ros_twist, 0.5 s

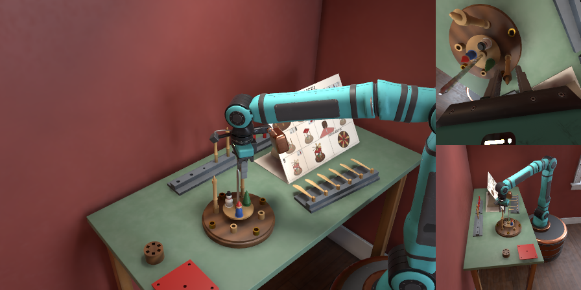R 561 277 150, -1 0 -100, 86 -51 0, 30. Camera -178 1022 961, 63 -55 -56, -68 -74 -4

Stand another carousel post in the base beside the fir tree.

twist: {linear: {x: 0.006, y: -0.002, z: 0.093}, angular: {x: 0.00, y: 0.00, z: 0.00}}
gripper: {position: 0.030}
